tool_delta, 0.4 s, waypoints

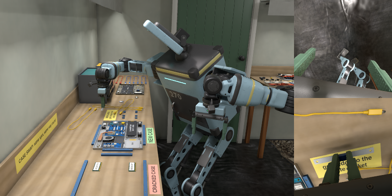R -276 526 1611, -1 100 0, -2 0 100, 15. L 259 439 987, 0 100 0, -90 0 43, 110. Base. Camera 591, 0 28 96, 100 -1 0

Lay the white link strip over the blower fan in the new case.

R457361479500499500496 L500500500 B500500500
